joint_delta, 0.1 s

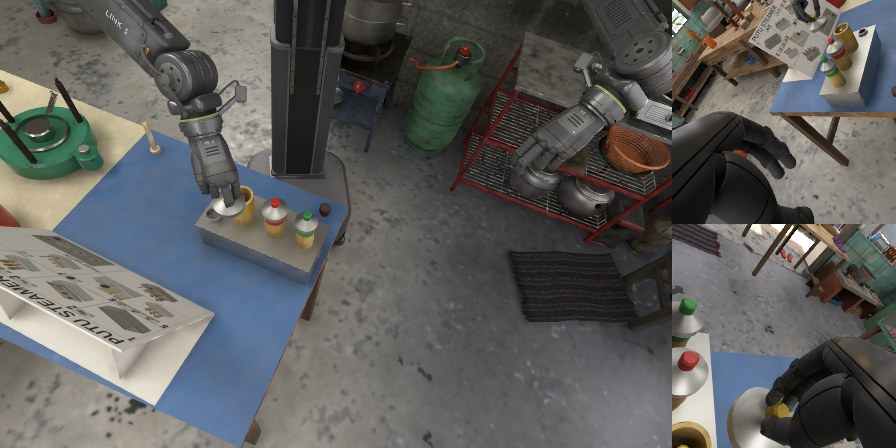R joints 93 49 -111 98 63 -40 44, 585 -194 239, 1 0 -100, 94 35 1, 9, tips 13 28 105, 20 48 105, 5 51 105, -8 36 48, -18 34 44. L joints 93 53 -93 63 123 -70 -60, 601 320 350, 0 0 -100, -42 91 0, 32, tips 13 -17 105, 20 -62 105, 5 -62 105, -8 -34 56, -18 -33 50. Torso joints 831. Base. Camera 992 -120 805, -51 17 -84, 10 99 14

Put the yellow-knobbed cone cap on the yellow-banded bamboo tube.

R497494499489507504493491t500506498i500498499m500494498r500499501l500500501 L497490500485501497495499t500500500i500500500m500500500r500500500l500500500 B463521476
